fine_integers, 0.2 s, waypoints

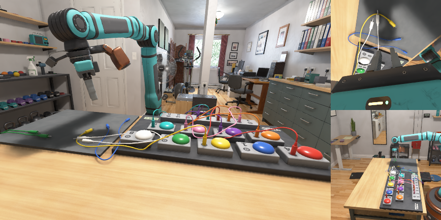R 695 65 164, -16 13 -98, -60 -80 -1, 25. Base. Camera 1115 511 289, -89 -35 -29, -38 92 3
69485,6539,16407,-28993,9628,3012,2465,0,0,0

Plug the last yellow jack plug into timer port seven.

69965,2142,9124,-29684,4075,7113,2464,-2,-18,-2
